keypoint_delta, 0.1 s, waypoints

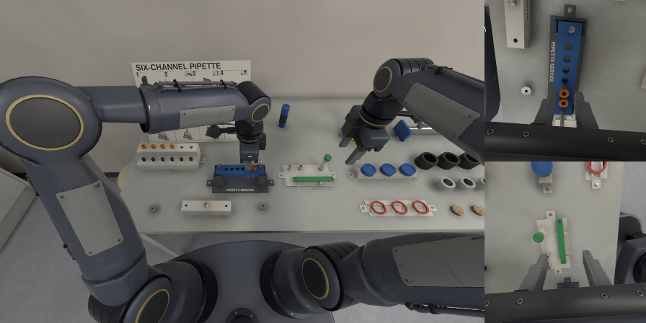R 293 430 328, 0 100 1, 1 1 -100, 50. L 17 490 337, 0 100 0, -1 0 100, 26. Base. Head -6 55. Camera 1406, 0 82 57, 100 0 0

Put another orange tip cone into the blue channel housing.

R499500500 L465469515501499500502499500 B500500500 E500500
